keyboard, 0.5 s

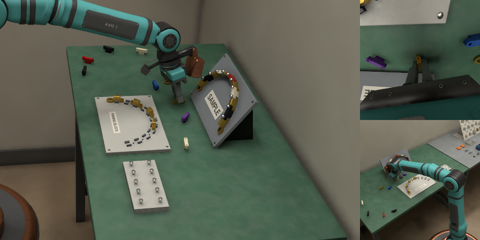R 87 1007 1715, 29 96 -2, -39 13 91, 10. Camera 1027, 5 54 84, 100 -9 0

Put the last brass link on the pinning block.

> a18 r44 s43 i1 q7 j1 x10
